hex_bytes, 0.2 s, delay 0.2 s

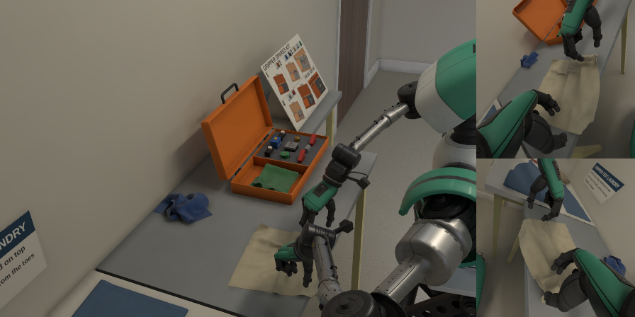R 174 978 1229, 5 100 3, -89 5 -46, 42, tips 15 18 125, 24 75 126, 6 75 125, -10 40 66, -22 39 59. L 94 979 1032, 3 100 -4, 52 -5 -85, 42, tips 15 -18 124, 24 -75 125, 6 -75 125, -10 -40 66, -21 -39 60. Base. Camera 1838, -3 51 86, 100 6 0

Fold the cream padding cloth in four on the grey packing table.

7EE7CB807800800800AAD8028518028047B98008017C480080080080080080080080E7707F07FF7FF81CA6C7FF7BB7FE8048387FE7FE83B7FC800800800800800800800800800
